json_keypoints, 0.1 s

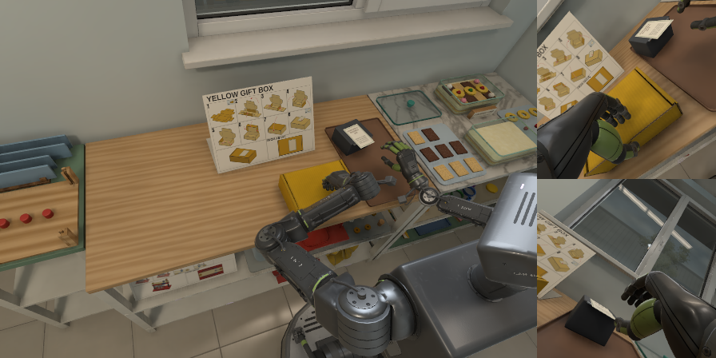R 558 -252 115, 88 16 -45, 44 9 89, 31, tips 15 24 124, 21 70 125, 4 70 125, -12 71 122, -27 72 110. L 443 -2 104, -3 1 -100, -100 8 3, 41, tips 15 -19 124, 21 -75 125, 4 -75 125, -12 -75 122, -27 -78 109. Base. Camera -2 466 980, 53 -24 -82, -31 -95 7
{"right": {"points": [452.4, -270.6, 169.3, 546.4, -253.8, 92.2, 569.2, -249.3, 138.1], "thumb": [15.4, 23.6, 124.3], "index": [21.3, 70.3, 125.1], "middle": [4.1, 69.8, 125.4], "ring": [-12.1, 70.9, 122.0], "little": [-27.2, 72.0, 109.5]}, "left": {"points": [446.9, -2.4, 223.4, 412.8, 0.7, 104.4, 474.0, -4.2, 102.6], "thumb": [15.1, -18.6, 124.2], "index": [21.2, -75.1, 125.4], "middle": [4.4, -74.9, 125.3], "ring": [-12.4, -75.3, 121.8], "little": [-27.1, -77.6, 109.2]}, "base": [0.0, 0.0, 0.000]}

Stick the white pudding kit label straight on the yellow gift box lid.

{"right": {"points": [472.1, -266.8, 142.1, 568.2, -249.5, 67.8, 589.7, -245.5, 114.3], "thumb": [15.3, 23.8, 124.3], "index": [21.2, 70.3, 125.4], "little": [-27.5, 71.5, 109.5]}, "left": {"points": [455.0, 36.4, 234.3, 430.1, 40.3, 113.9, 483.0, 32.0, 114.6], "thumb": [15.0, -21.3, 124.2], "index": [21.2, -70.1, 125.4], "middle": [4.3, -69.9, 125.3], "ring": [-12.4, -70.3, 121.8], "little": [-27.1, -72.6, 109.2]}, "base": [0.1, 0.0, 0.000]}
